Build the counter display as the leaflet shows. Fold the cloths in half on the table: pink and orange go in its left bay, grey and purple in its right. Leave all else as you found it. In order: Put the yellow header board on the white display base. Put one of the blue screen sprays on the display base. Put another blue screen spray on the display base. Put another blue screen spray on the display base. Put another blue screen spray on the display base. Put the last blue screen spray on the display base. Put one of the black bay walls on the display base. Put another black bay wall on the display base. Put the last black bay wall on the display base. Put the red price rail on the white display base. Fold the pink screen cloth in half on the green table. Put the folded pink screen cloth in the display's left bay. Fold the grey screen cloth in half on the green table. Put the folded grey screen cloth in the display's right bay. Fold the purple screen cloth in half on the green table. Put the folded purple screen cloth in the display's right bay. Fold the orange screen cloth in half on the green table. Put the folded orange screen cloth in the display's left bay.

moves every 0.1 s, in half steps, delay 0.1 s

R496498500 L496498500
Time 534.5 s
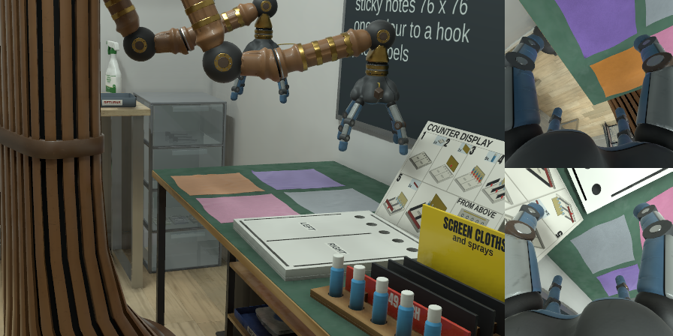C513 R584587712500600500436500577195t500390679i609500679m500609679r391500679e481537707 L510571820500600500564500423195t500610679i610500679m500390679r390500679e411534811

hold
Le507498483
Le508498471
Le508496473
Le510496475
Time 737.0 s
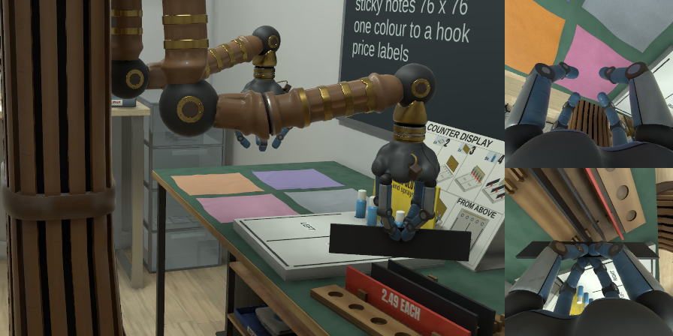C513 R576604573500600501433500574007t500485678i512499677m499512678r489501678e474546559 L510594731500600500600500510060t500540679i540500679m500460679r460500679e425546675

R477498512502476500500t498517489r529491479
R477496512502476500500t498517489
R475498512500476502500t498517490
R477498514500476500500t498516490
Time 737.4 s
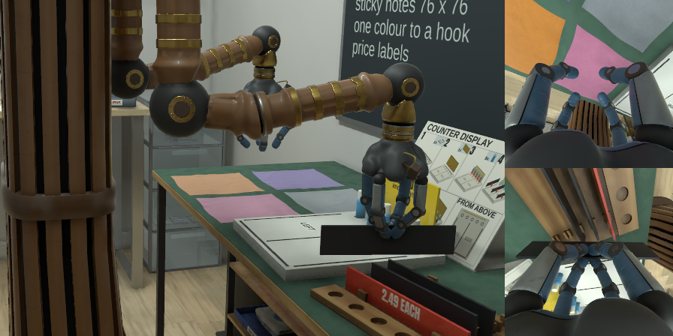C513 R571604575500600501420499560007t500485678i512499677m499512678r489501678e470546556 L510594731500600500600500510060t500540679i540500679m500460679r460500679e425546675

R479498514500476500500t498516490
R477500518500478500500t498517489
R476500532502484500500t498517489
R474500546502492500500t498517490
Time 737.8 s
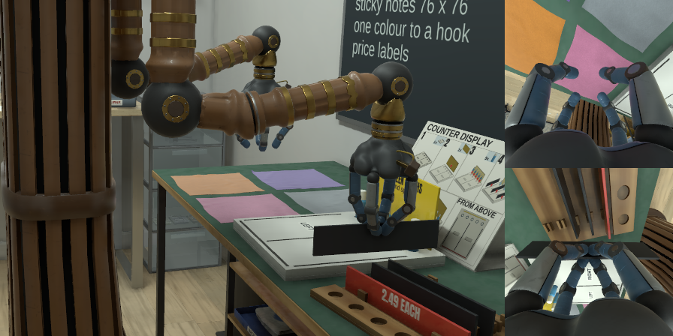C513 R566604580500600501411499546007t500485678i512499677m499512678r489501678e467545554 L510594731500600500600500510060t500540679i540500679m500460679r460500679e425546675

R474500556500496500500t498517490
R473500562t498517490i480514487r529490479
R475500564t498517489
R475502566t498517489
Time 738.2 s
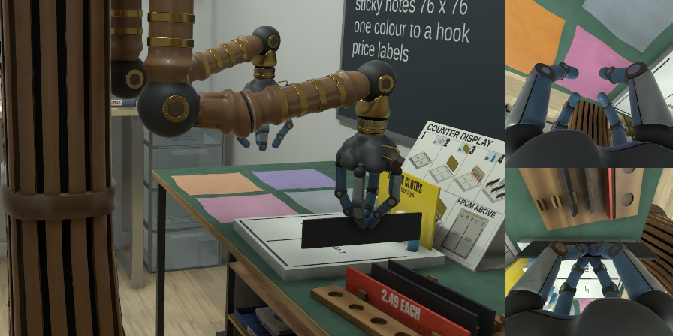C513 R561605593500600501410499543007t500485678i512499677m499512678r489501678e465545553 L510594731500600500600500510060t500540679i540500679m500460679r460500679e425546675

R475502566t498517489
R473500566t498517490
R473500566t498517490
R475500564t498517489
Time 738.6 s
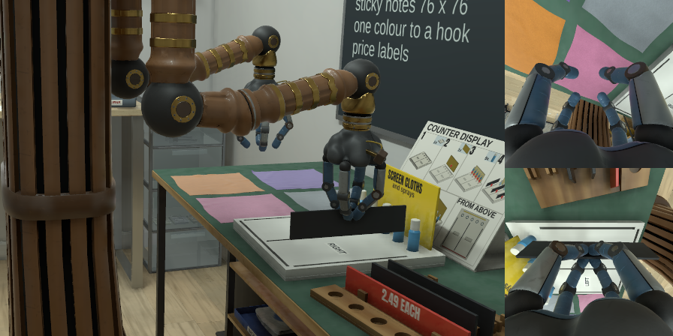C513 R556605608500600501410499543007t500485678i513499677m499512678r489501678e466546555 L510594731500600500600500510060t500540679i540500679m500460679r460500679e425546675

R475500564t498517489m501470478
R475500566t498517489
R473500566t498517489
R473500564t498517489
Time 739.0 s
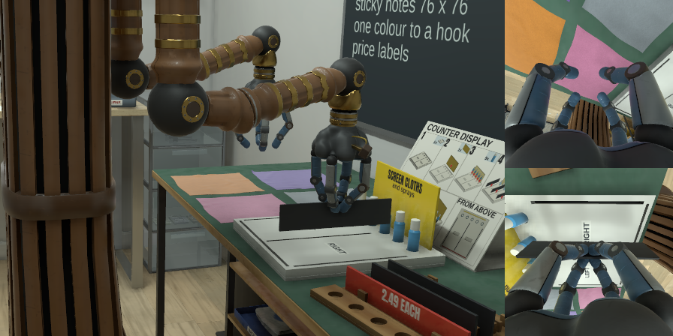C513 R551606623500600501410499543007t500485678i513499677m499512678r489501678e469546558 L510594731500600500600500510060t500540679i540500679m500460679r460500679e425546675

R475500564t498517489
R475502564t497517489m502470478r529489479
R475500564t497517489
R475500566t497517489
